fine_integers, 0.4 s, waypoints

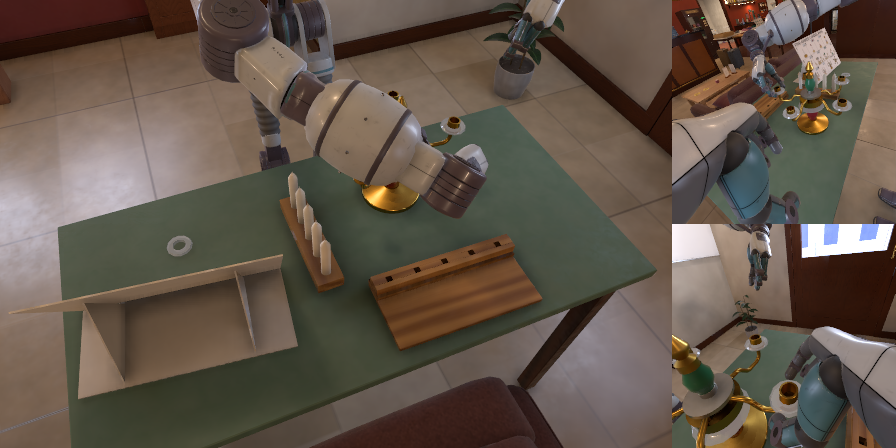R 643 148 181, -59 -11 -80, -18 98 0, 35, tips 21 20 146, 22 96 148, 9 55 79. L 387 447 262, -22 -26 -94, -78 63 0, 40, tips 22 -16 146, 22 -99 147, 8 -54 93. Base. Camera 1267 -291 941, -58 20 -79, 32 95 0
64261,14792,18107,2240,-24858,733,3514,2125,1991,14631,2217,9551,14798,877,5540,7885,38747,44727,26217,12101,-25458,2121,4006,2159,-1636,14561,2183,-9942,14702,838,-5423,9269,0,0,0

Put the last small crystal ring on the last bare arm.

64264,14796,19108,2263,-24977,683,3631,2150,1862,14730,2166,9590,14844,872,5544,7965,38703,44730,26162,12080,-25415,2198,4026,2188,-1734,14625,2219,-9982,14776,840,-5425,9281,-2,2,2
